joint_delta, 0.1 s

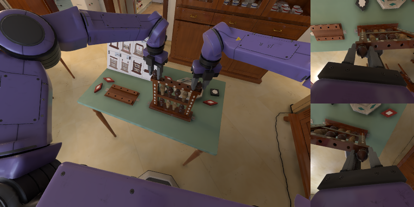R joints 118 26 66 88 86 97 10, 532 -97 274, 0 0 -100, 25 -97 0, 37. L joints 124 18 52 78 102 90 -7, 568 105 274, 0 0 -100, -41 -91 1, 37. Torso joints 752. Base. Camera 120 14 696, 55 11 -83, 20 -98 0

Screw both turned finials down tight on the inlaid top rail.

R504502496501508495112500 L517491476505531482889500 B500500500
